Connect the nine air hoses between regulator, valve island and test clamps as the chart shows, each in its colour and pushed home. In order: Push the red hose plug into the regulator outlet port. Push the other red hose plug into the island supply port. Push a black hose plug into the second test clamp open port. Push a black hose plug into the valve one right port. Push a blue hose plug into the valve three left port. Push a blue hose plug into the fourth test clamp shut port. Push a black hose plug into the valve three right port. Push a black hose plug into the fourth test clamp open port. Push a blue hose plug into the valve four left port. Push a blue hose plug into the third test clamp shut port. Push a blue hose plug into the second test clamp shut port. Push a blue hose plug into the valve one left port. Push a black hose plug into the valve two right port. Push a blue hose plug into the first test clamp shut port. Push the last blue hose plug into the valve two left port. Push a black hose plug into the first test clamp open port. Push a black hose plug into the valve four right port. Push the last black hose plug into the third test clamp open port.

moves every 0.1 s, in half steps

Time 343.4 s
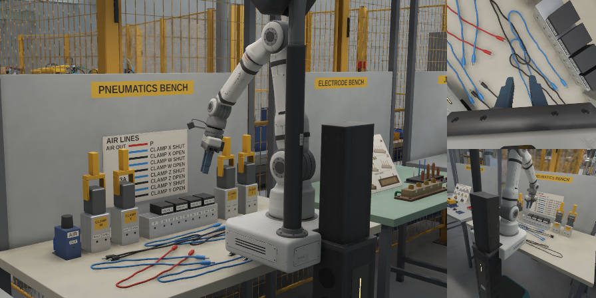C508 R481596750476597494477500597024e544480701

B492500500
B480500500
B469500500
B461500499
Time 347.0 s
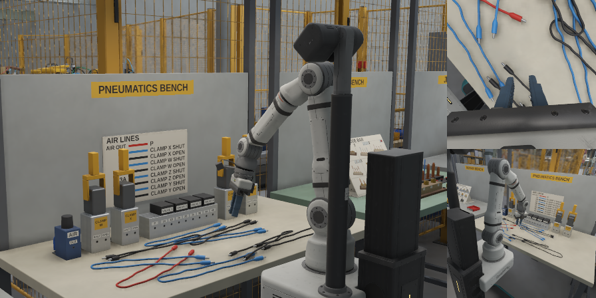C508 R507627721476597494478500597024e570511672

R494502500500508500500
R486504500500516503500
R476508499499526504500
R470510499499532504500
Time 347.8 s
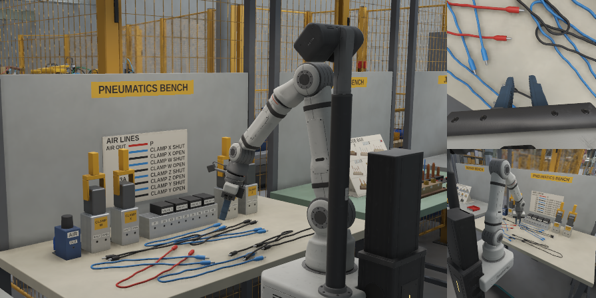C508 R497630721472596505516500599024e566512673

R465510502502538507500
R466510501503540506500
R465510499503540506500
R465508499503540506500
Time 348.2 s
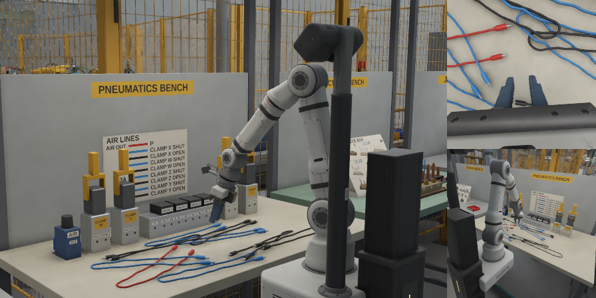C508 R490633721471594515543499590024e561513674

R465508499501540504500
R465510499503540506500
R465512499503540506500
R466510501503540506500
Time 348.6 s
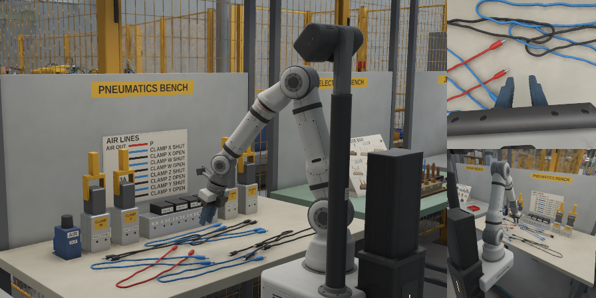C508 R482635721473593525567500575024e555514675

R466510501504540504500
R466510501504540504500
R465510499504540504500
R466510501503540503500
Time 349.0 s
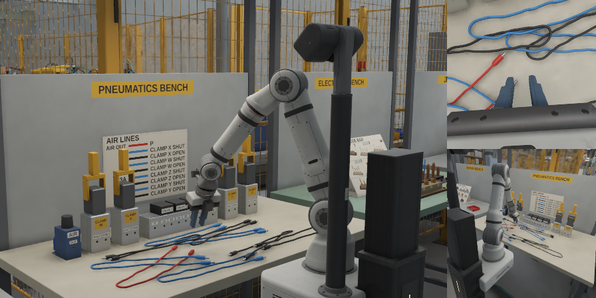C508 R475637721479592534585500553024e547517675

R466510501504540501500
R466510501506540503500
R466510498506540503500
R466510498506540503500
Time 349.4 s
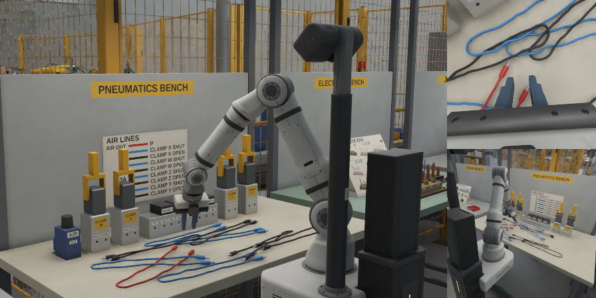C508 R468639721489590542597500526024e537521676

R466510501504540501500
R466510501506538500500
R466510501506538500500
R466512498506538500500
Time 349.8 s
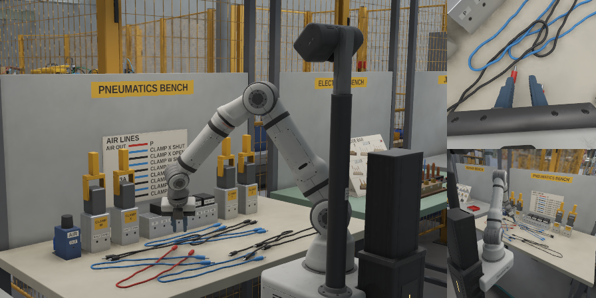C508 R461641721501588547600500498024e526527676

R469510498506536500500
R473508499506532500500
R479506499503524500500
R486504500503516500500
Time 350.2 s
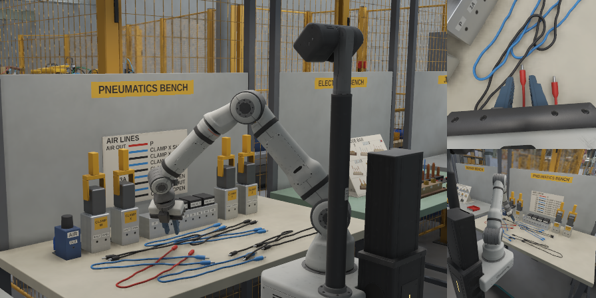C508 R455643720512587548597500475024e518533676

R493502502503508500500
R499500499500504500500
hold
hold
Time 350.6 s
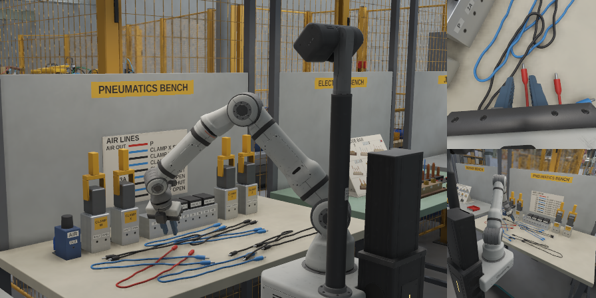C508 R454643720515587548596500471024e516534676

hold
hold
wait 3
R504514504500498500500
R510530510499496501500
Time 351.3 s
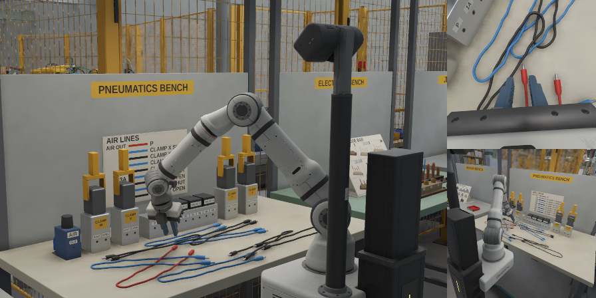C508 R455645721514587548596500472024e516534676

R512548514496496501500
R512554514496496501500
R509552508
R504542504
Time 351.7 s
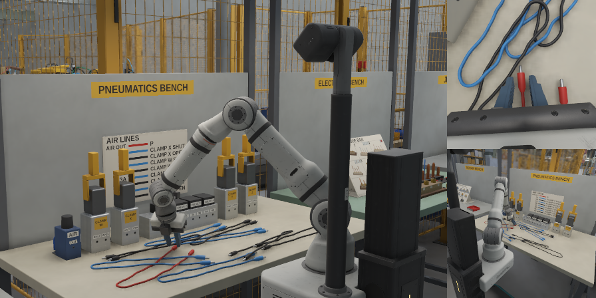C508 R457656723512588546596500474024e513538679

R500528500
R501520499
hold
R501508499
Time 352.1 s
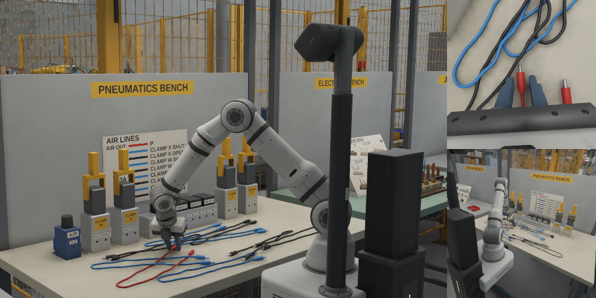C508 R457658723512588547596501474025e511539680

hold
hold
R500508500499500499475
hold
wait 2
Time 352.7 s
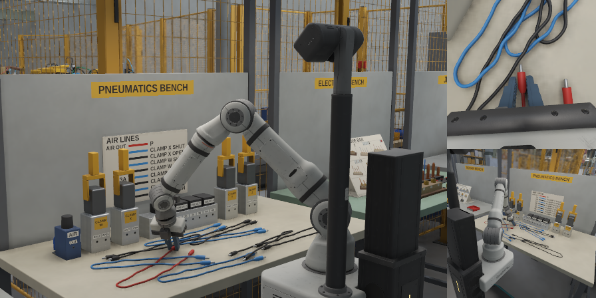C508 R456658723512588547596501474013e511540680

hold
hold
R504498499499498499500
R504476496499496499500
